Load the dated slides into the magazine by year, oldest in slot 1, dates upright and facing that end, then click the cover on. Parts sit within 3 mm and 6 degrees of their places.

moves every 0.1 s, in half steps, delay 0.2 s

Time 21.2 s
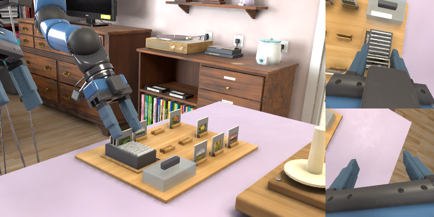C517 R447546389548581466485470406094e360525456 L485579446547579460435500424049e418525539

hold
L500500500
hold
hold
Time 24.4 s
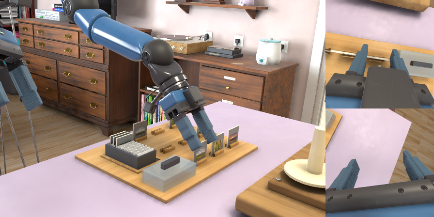C517 R447546389548581466485470406094e360525456 L528581442549576458435500424049e444513520

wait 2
L500480500
L494462501
L467458502504500498500
L435462501506500494500
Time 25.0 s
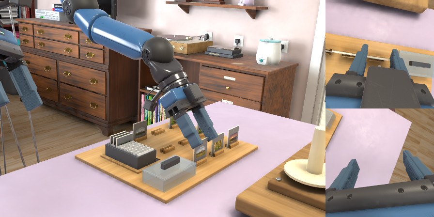C517 R447546389548581466485470406094e360525456 L527577442549576458435500424049e443514522

L411468502507500492500
L399476502509500491500
L394482502509500491500
L396484501509500491500
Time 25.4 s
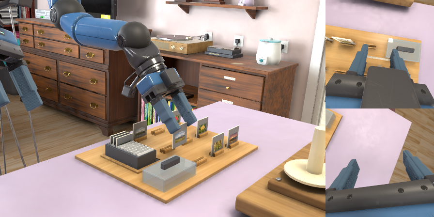C517 R447546389548581466485470406094e360525456 L510570443553576462435508425049e429521528

L406492502508500494500
L421502501506500494500
L446512501505500497500
L470516500504500498500
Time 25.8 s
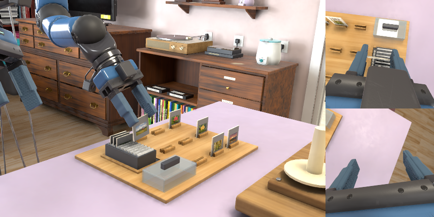C517 R447546389548581466485470406094e360525456 L489568443557575466436516425049e419524534

L488510499
hold
L500500500
hold
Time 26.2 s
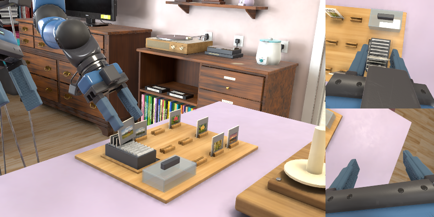C517 R447546389548581466485470406094e360525456 L485570443558575467436517425049e418525535

L500502500
L500510500
L500516500501500502500
L499514498
L499508498497500504500
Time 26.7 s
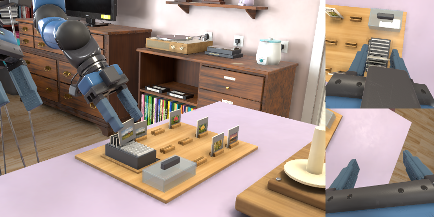C517 R447546389548581466485470406094e360525456 L485572443558575468436517425049e418525535

L501506502490500507500
L503510505484500513500
L504518507484500513500
L504524507488500511500
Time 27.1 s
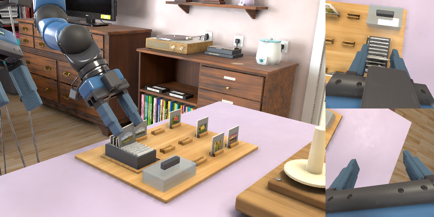C517 R447546389548581466485470406094e360525456 L486574443554576464435511425049e418525536

L504524503492500506500
L501520502496500502510
L500512500
hold
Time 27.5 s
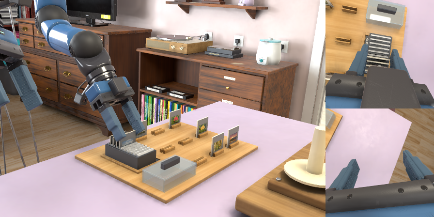C517 R447546389548581466485470406094e360525456 L486579444549576458435500424049e418525538

hold
hold
hold
hold
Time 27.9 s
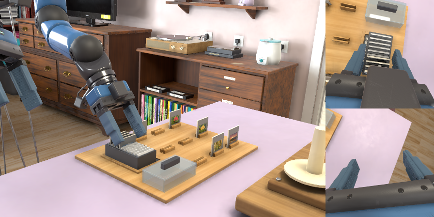C517 R447546389548581466485470406094e360525456 L486580444549576458435500424059e418525538

hold
hold
L501484502
L501470506
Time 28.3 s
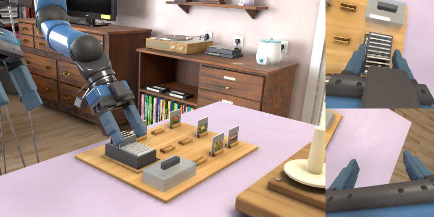C517 R447546389548581466485470406094e360525456 L486580444549576458435501424059e418525538

L504476534502500504500
L511488564
L515496583502500504500
L516500589505500504500
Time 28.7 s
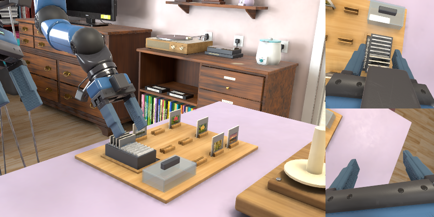C517 R447546389548581466485470406094e360525456 L487576449548577459435500424059e416526543

L515502583505500504500
L513502568502500504500
L510502549
L505502531503500501500
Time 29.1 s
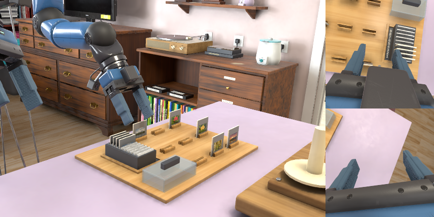C517 R447545389548581466485470406094e360525456 L491575468546580460434500424059e411527552

L503500514
hold
hold
hold
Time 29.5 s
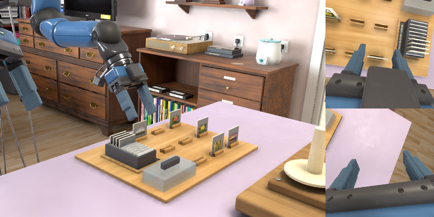C517 R447546389548581466485470406094e360525456 L492576473545580461434500425059e410527554

L500520500501498502500
L500538500501498502487
L500530500
L500510500
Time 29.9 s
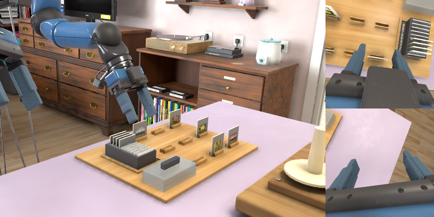C517 R447546389548581466485470406094e360525456 L492580473545581462435500424059e410527553

hold
hold
hold
L500500500500500500496
hold
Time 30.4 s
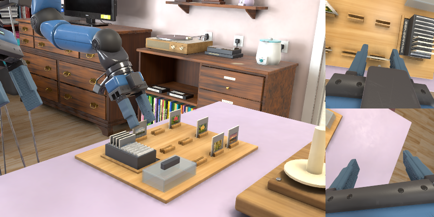C517 R447546389548581466485470406094e360525456 L492581473545581462435500424049e410527553

hold
L499480498
L500458496
L499438485504500498500
L496426471506500494500
L492438443509500491500
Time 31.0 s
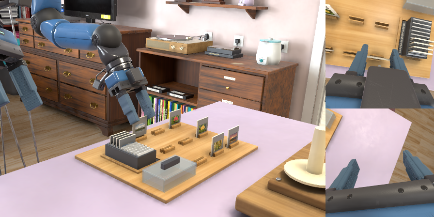C517 R447546389548581466485470406094e360525456 L492575473545581462435500424049e411527552

L488462418509500491500
L486480401510500493500
L485494399508502494500
L489512415508502494500
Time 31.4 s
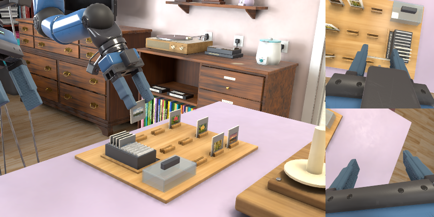C517 R447545389548581466485470406094e360525456 L490564459550580467435509424049e417526541

L491526437506500494500
L494530467503500496500
L495528491501500497500
L499516503
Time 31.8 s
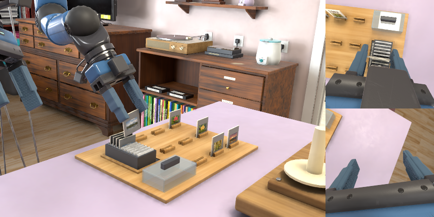C517 R447546389548581466485470406094e360525456 L488567441554580472436517425049e421523530

hold
hold
L500500500
L500502500
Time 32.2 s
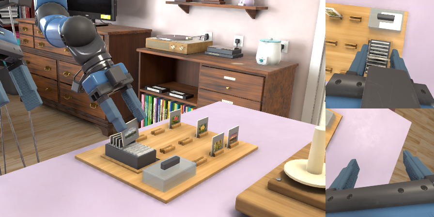C517 R447546389548581466485470406094e360525456 L487570442554579472436517425049e421523530

L500510500501500502500
L500518500
L500514500499500503500
L499508498497500504500
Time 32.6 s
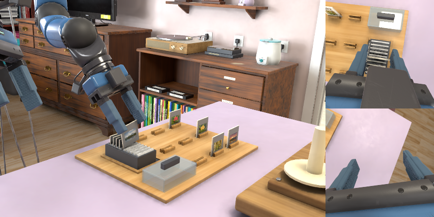C517 R447546389548581466485470406094e360525456 L487573441554580472436517425049e421523530

L501508502490500507500
L503510505486500512500
L504518507484500513500
L506524506488500511500
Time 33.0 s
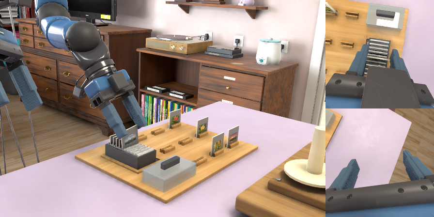C517 R447546389548581466485470406094e360525456 L488575442549581467435509424049e421523531

L504524503492500506500
L501518502496500502510
L498512501498500501500
hold
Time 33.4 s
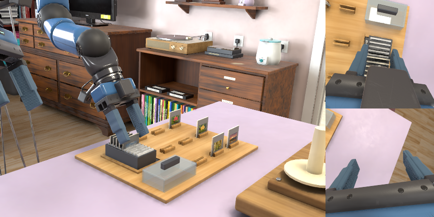C517 R447546389548581466485470406094e360525456 L489580443545581462435500424049e421524533

hold
hold
hold
hold
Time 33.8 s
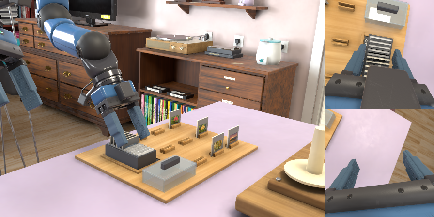C517 R447546389548581466485470406094e360525456 L488580443544581462435500424059e421524533

hold
hold
L508488502
L522480507
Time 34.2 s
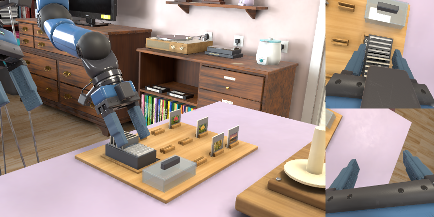C517 R447546389548581466485470406094e360525456 L488581443544581462435500424059e421524533

L547482511499500498500
L570490517
L582494522498500496500
L588498526498500496500
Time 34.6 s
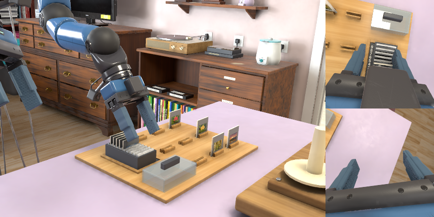C517 R447546389548581466485470406094e360525456 L498577445545581461435500424059e425523532

L590496525496500497500
L590494525496500497500
L590496525497500495500
L587496524497500495500
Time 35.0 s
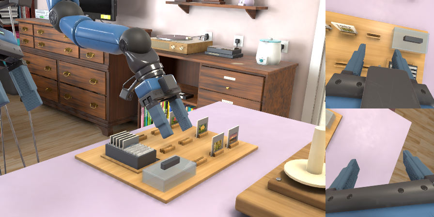C517 R447546389548581466485470406094e360525456 L518577450546579459435499424059e434520530

L579496521
L568496518499500498500
L548496513498500496500
L530498509
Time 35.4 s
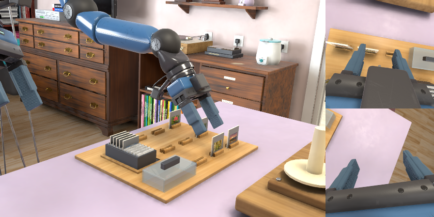C517 R447546389548581466485470406094e360525456 L535576455548577458435500424059e445515527

L514498506
hold
hold
hold
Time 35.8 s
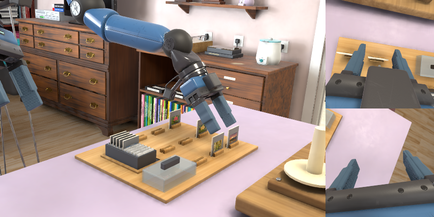C517 R447546389548581466485470406094e360525456 L540576456549576458435500424059e447514527

L499520498
L499538498500500500487
L499528498
hold
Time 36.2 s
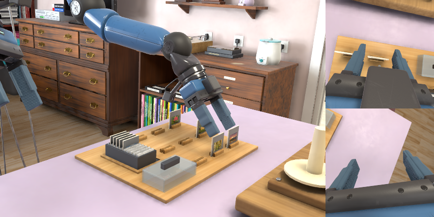C517 R447546389548581466485470406094e360525456 L539581456549576458435500424059e448513526

hold
hold
hold
L500500500500500500496
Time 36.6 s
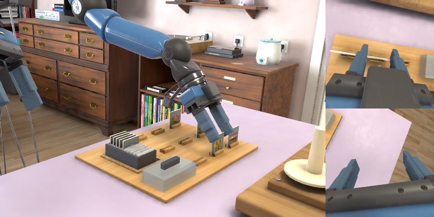C517 R447546389548581466485470406094e360525456 L539581456549576458435500424050e448513526

hold
hold
L498482501
L493464499
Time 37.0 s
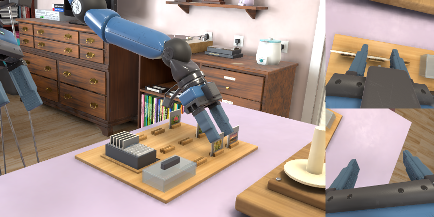C517 R447546389548581466485470406094e360525456 L539581456549576458435500424049e449513526

L465466489502500499500
L434476478505500497500
L415484473506500494500
L407486470507500492500
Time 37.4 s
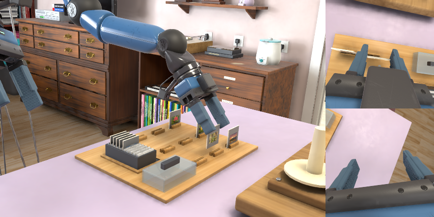C517 R447546389548581466485470406094e360525456 L532575454550576459435502424049e442517528

L404488469508500494500
L404488469506500494500
L406488468506500494500
L407488470508500494500
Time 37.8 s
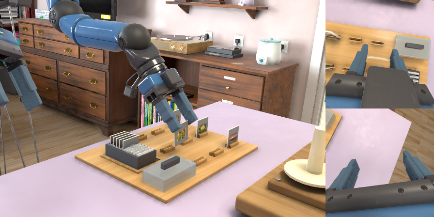C517 R447546389548581466485470406094e360525456 L511572447554576463435510425049e429522530

L416488474506500494500
L429492477504500495500
L452498482504500498500
L472506490
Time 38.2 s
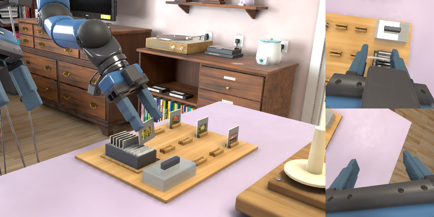C517 R447546389548581466485470406094e360525456 L493569441558575467436516425049e421523531

L489506497
hold
L500500500
hold
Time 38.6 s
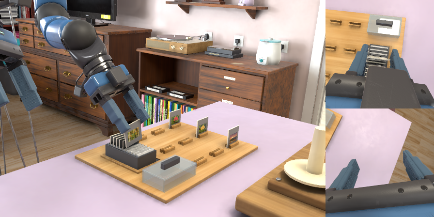C517 R447546389548581466485470406094e360525456 L489570440558575468436517425049e420523531

L498500501
L498510501502500499500
L500518500
L500516500498500501500
L498510501495500503500
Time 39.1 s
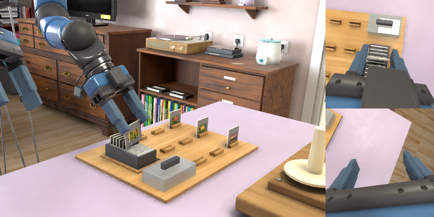C517 R447546389548581466485470406094e360525456 L489572440558575468436517425049e420523530

L501506502490500507500
L505510504486500512500
L506518506484500513500
L503524505488500511500
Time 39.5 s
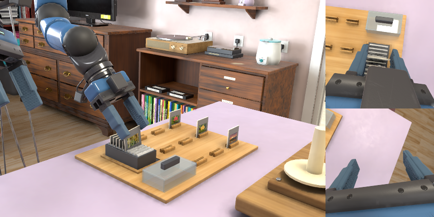C517 R447546389548581466485470406094e360525456 L490575440554576463435509424049e421524532

L502524504492500506500
L501520502497500504510
L501512502
hold
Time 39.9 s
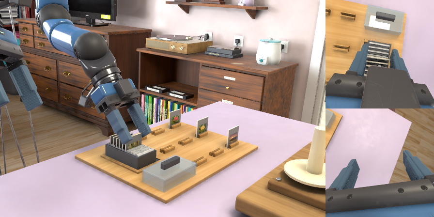C517 R447546389548581466485470406094e360525456 L490579441550576458435501424049e421524534

hold
hold
hold
L500482500
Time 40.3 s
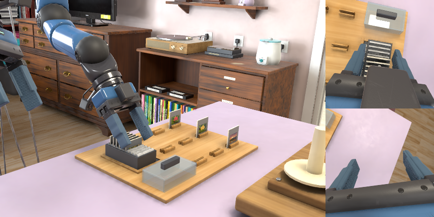C517 R447546389548581466485470406094e360525456 L490580441549576458435500424059e421524534

L500466504
L511468530
L526478561501500502500
L534490581
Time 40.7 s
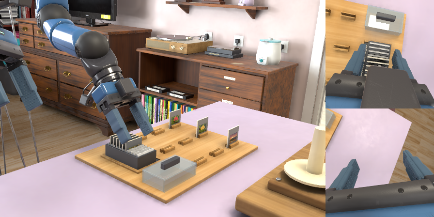C517 R447546389548581466485470406094e360525456 L491575444549576458435501424059e420525536

L539500590501500502500
L540504592
L540504592504500503500
L538504593
